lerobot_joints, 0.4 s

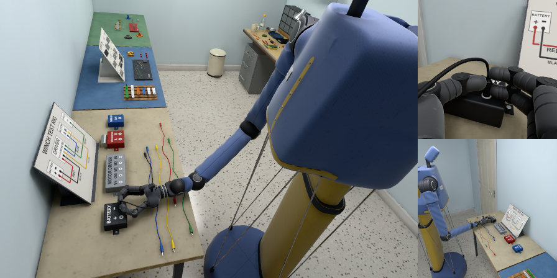R joints 8 13 -58 85 24 3 104, 720 188 65, 85 53 -1, 53 -85 5, 3, tips 0 -13 157, 15 11 160, -15 14 161. Torso joints 932. Base. Camera 406 807 1017, -1 -77 -64, -99 -9 13
{"j1.pos": 8.3, "j2.pos": 12.8, "j3.pos": -57.5, "j4.pos": 85.2, "j5.pos": 24.4, "j6.pos": 3.3, "j7.pos": 104.0, "grip.pos": 2, "thumb_x.pos": 0.0, "thumb_y.pos": -13.0, "thumb_z.pos": 156.9, "index_x.pos": 15.2, "index_y.pos": 11.1, "index_z.pos": 159.8, "middle_x.pos": -15.2, "middle_y.pos": 13.8, "middle_z.pos": 160.6, "t1.pos": 931.6, "forward.pos": 0.0, "left.pos": 0.0, "turn_left.pos": 0.0}

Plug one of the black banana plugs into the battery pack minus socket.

{"j1.pos": 8.1, "j2.pos": 12.8, "j3.pos": -57.5, "j4.pos": 85.3, "j5.pos": 24.5, "j6.pos": 3.5, "j7.pos": 103.9, "grip.pos": 10, "thumb_x.pos": 0.0, "thumb_y.pos": -19.3, "thumb_z.pos": 158.0, "index_x.pos": 15.2, "index_y.pos": 18.2, "index_z.pos": 159.8, "middle_x.pos": -15.2, "middle_y.pos": 17.9, "middle_z.pos": 159.6, "t1.pos": 931.1, "forward.pos": 0.0, "left.pos": 0.0, "turn_left.pos": 0.0}
